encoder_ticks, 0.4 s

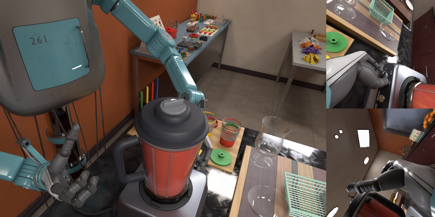R joints 15 28 -45 83 59 47 75, 510 -154 318, 49 71 51, 79 -61 8, 73, tips 71 -6 112, 23 80 105, 5 84 111. L joints 45 31 -67 61 81 -25 87, 578 134 125, 23 -92 -33, -61 -40 69, 12, tips 15 -29 124, 15 -67 125, 7 -45 62. Torso joints 570. Base. Camera 793 -310 651, -51 65 -56, 76 64 5
2222,2364,1537,2991,2719,2580,2901,73,71,-6,112,23,80,105,5,84,111,2557,2396,1289,2742,2973,1767,3036,12,15,-29,124,15,-67,125,7,-45,62,570,0,0,2048

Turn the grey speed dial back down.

2222,2364,1537,2991,2719,2580,2902,72,71,-6,112,23,81,105,5,84,111,2631,2329,1316,2605,3076,1490,3249,0,19,-54,115,20,-41,116,7,-45,63,570,0,0,2048
